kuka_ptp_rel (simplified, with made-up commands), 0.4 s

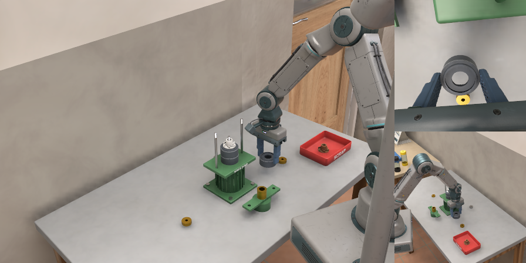R joints 7 33 28 117 -25 36 -75, 488 121 848, 0 1 -100, 92 39 0, 57. Torso joints 481. Camera -646 733 1719, 82 -26 -51, -34 -94 -6

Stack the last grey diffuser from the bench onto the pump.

PTP_REL {A1 3.73, A2 -9.14, A3 6.10, A4 -4.32, A5 7.97, A6 12.54, A7 -5.05}
GRIP(47.0)
